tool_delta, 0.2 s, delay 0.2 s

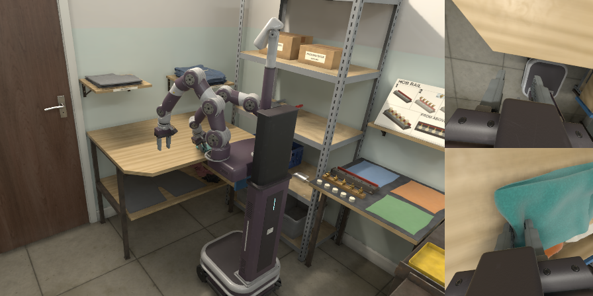R -70 922 1900, 27 92 27, 72 -38 58, 22. L -284 794 1633, -3 100 4, 78 0 62, 45. Base. Camera 1744, 3 43 90, 100 -6 0

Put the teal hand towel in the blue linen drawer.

R499506500499500500486 L500500500 B500500500
